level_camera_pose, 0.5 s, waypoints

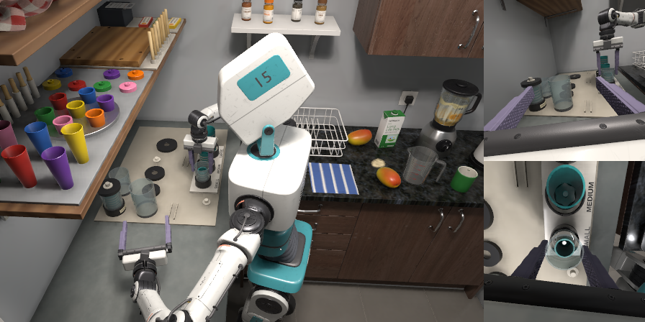R -161 998 1144, 0 100 0, 98 0 -17, 68. L -313 917 770, -19 0 98, 98 0 19, 128. Base. Camera 1105, 1 64 77, 100 -1 0
R460749536500600500598500483068 L422729443481500598598500519128 B500500500

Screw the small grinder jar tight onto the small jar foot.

R460749536500600500595500470062
